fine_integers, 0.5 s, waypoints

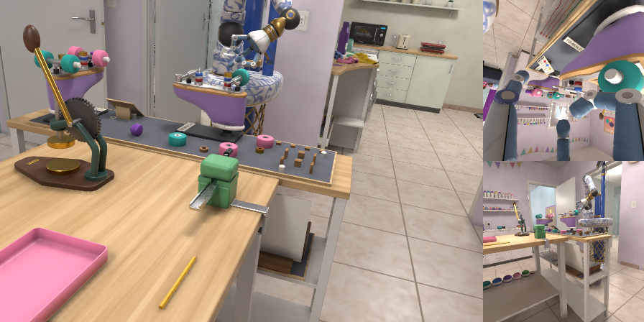R 354 123 1037, 45 -64 -62, 89 34 29, 55, tips 0 -69 152, 16 9 108, -17 9 108. Base. Camera 1678 587 1246, -88 -26 -39, -32 94 10
35392,12303,103710,14086,17734,-3138,5521,0,-6912,15153,1597,927,10844,-1675,944,10839,0,0,0

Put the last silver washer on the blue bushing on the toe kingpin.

44161,2042,105582,16108,19491,-6815,6319,0,-8163,14655,1606,934,10836,-1618,945,10902,7,1,1
